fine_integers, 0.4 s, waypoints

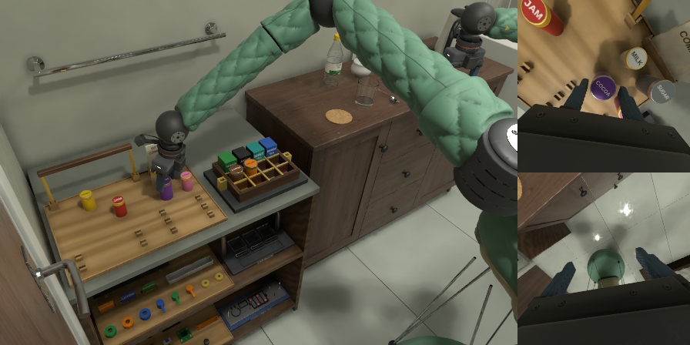R 632 -114 1018, 0 0 -100, 0 -100 0, 110. L 623 797 810, 12 19 -98, 81 -58 -1, 54. Base. Camera -303 789 1609, 73 -22 -65, -26 -96 3
63160,-11393,101778,31415,-7,-32,11000,62330,79733,80967,-26849,-13753,-2940,5416,0,0,0

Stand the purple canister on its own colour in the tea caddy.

63140,-11436,101787,31419,-9,-30,11000,62266,79692,80888,-26810,-13747,-3051,3716,-3,-1,0
